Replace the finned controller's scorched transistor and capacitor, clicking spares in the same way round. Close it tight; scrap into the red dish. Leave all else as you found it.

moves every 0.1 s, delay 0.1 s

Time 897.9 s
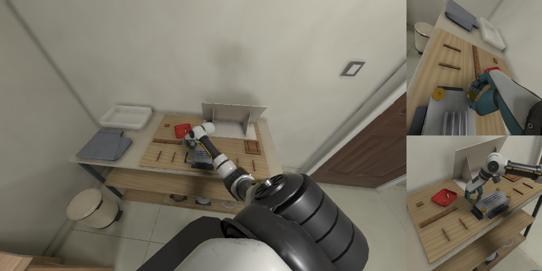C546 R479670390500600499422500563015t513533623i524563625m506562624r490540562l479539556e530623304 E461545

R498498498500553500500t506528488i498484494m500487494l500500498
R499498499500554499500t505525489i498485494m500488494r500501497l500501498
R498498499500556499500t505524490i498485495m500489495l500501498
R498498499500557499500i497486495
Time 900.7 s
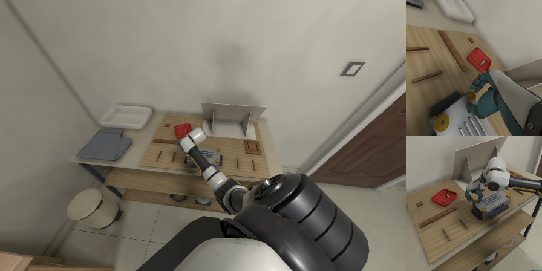C546 R479669391501600500457500590031t515524624i524570625m506570625r490540565l478540558e524626297 E461545

R500498500499448501500
R500498500499449501500
R500498499499451501500
R499498499499456501500
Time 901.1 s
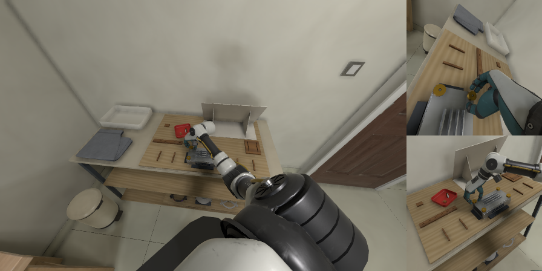C546 R479670391501600501408501539031t515524624i524570625m506570626r490540566l479540559e530619309 E461545

R499498499499460500500
R499497498499468500500
R499497497499481500500
hold
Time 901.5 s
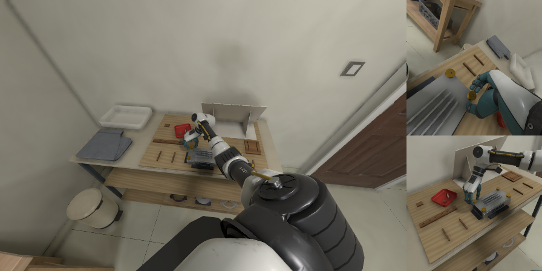C546 R479670391500600500401501485031t515524624i524570625m506570626r490540566l479540559e521607322 E461545

R501498498500499500500
R501497498
hold
hold
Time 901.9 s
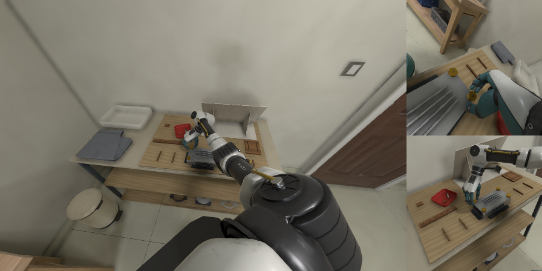C546 R479669391500600500402500479031t515524624i524570625m506570626r490540566l479540559e520605323 E461545

R500498499500501500500t500503500i500497500m500496500
R499498498500502500500t500509500i500496500m500495500
R500498498500504500500t500504500i500496500m500494500
R500498498500505500500t500503500i500496500m500494500
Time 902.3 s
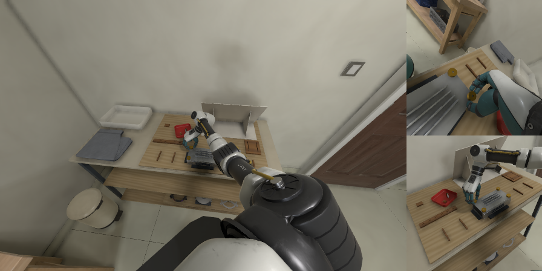C546 R479669391500600500402500481023t515528624i524567625m506566626r490540566l479540559e520605323 E461545

R500498498500507500500t500498500i500496500
R500498498501512500500t501500500i499500500m500499499
R501499498501526500500t501508498i499498499m500496498r500500499
R501499498500539500500t502516496i499495498m500493496r500500497l500500497
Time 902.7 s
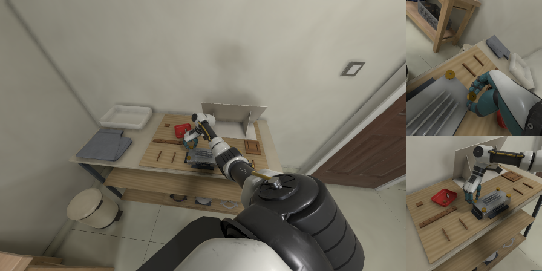C546 R479669390500600500400500495021t515528624i523564625m506564626r490540566l479540559e523609320 E461545

R500498498500548500500t502518495i499492498m500491496
R500498498500550500500t502516495i499492498m499490496r500500497
R499498498501551500500r500500497l501501498
R499498498501552500500i499492497l501501498
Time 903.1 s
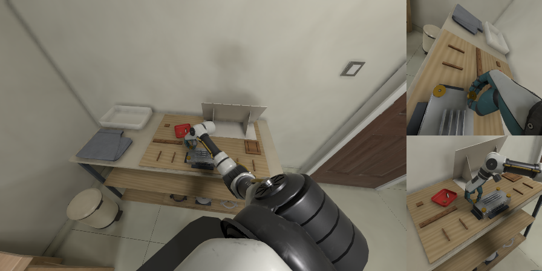C546 R479670390500600499417501556016t515532624i524563625m506563625r490540562l479540556e530620307 E461545

R499498498501548500500r500500497l500501498
R499498498501538500500l500500498
R499498499501528500500r500501497l500500498
R499498499500524499500
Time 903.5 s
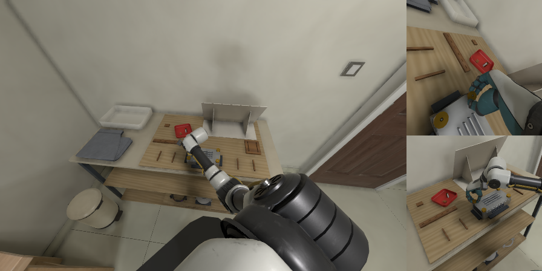C546 R479670390499600500463500593016t514532623i524563625m505563625r490540559l479541553e524627297 E461545

R499497499500523499500t503515495r500501498l500501498
R499498499500523499500
R499498499500523500500
R499497499500523500500i498492498r499501499
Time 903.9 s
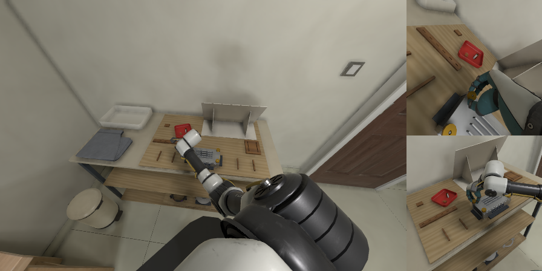C546 R479670390500600500494500600015t515532624i524563625m505562625r490541557l478542551e518627294 E461545

R499498499500524500500
R499498499500523499500
R500498499500523499500
R500498498500523500500
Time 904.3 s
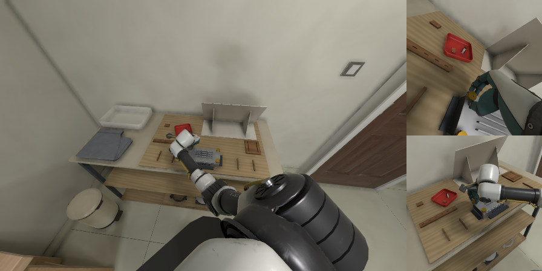C546 R478670391500600500526500597016t514532624i524563625m505562625r490542556l478542551e511625295 E461545

R500498498500523500500
R500498498500523500500
R500498498500523499500
R500498498500524499500
